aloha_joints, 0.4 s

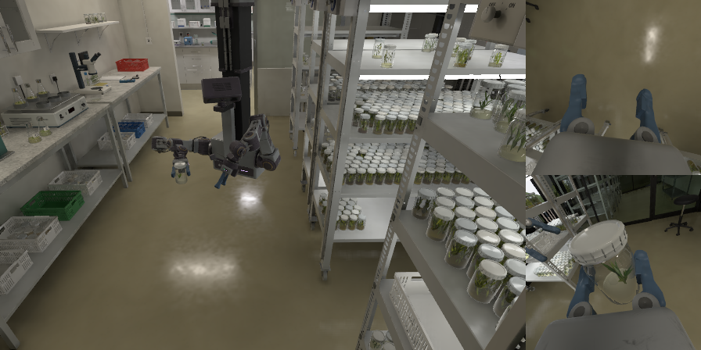R joints 105 52 102 124 37 26 119, 456 -64 287, 78 60 -14, 61 -79 0, 56. L joints 166 -9 -19 90 -52 -42 -45, 456 158 287, 44 -30 -85, -90 -23 -38, 72. Torso joints 301. Base. Camera 1412 817 1006, -78 -37 -51, -43 91 0
[2.901, -0.164, -0.330, 1.567, -0.912, -0.729, -0.792, 1.00, 1.834, 0.909, 1.788, 2.169, 0.642, 0.462, 2.073, 0.78, 0.301, 0.000, 0.000, 0.000]

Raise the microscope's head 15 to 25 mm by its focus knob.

[2.900, -0.160, -0.333, 1.565, -0.912, -0.729, -0.796, 1.00, 1.835, 0.902, 1.788, 2.165, 0.642, 0.467, 2.074, 0.65, 0.301, -0.053, -0.058, -0.100]
